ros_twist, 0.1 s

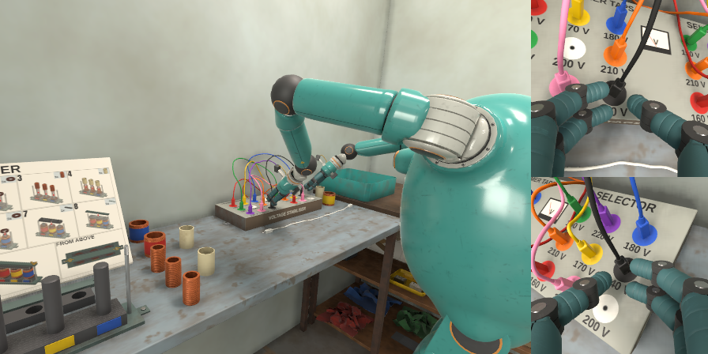R 654 -189 96, 50 50 -71, 50 -83 -23, 14, tips 0 -16 145, 12 18 147, -12 13 146. L 599 68 91, 69 -18 -70, -2 -97 24, 14, tips 0 16 145, 12 -17 146, -12 -13 146. Base. Camera -166 860 411, 71 -67 -21, -68 -73 5

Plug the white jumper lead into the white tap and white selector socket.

right_twist: {linear: {x: -0.035, y: -0.038, z: 0.085}, angular: {x: -0.50, y: 0.16, z: 0.23}}
right_gripper: {position: 0.016}
right_thumb: {thumb_x: 0.000, thumb_y: 0.000, thumb_z: 0.000}
right_index: {index_x: 0.000, index_y: 0.000, index_z: 0.000}
right_middle: {middle_x: 0.000, middle_y: 0.000, middle_z: 0.000}
left_twist: {linear: {x: -0.036, y: 0.018, z: 0.079}, angular: {x: 0.44, y: 0.35, z: -0.31}}
left_gripper: {position: 0.016}
left_thumb: {thumb_x: 0.000, thumb_y: 0.000, thumb_z: 0.000}
left_index: {index_x: 0.000, index_y: 0.000, index_z: 0.000}
left_middle: {middle_x: 0.000, middle_y: -0.014, middle_z: 0.007}
cmd_vel: {linear: {x: 0.000, y: 0.000}, angular: {z: 0.00}}
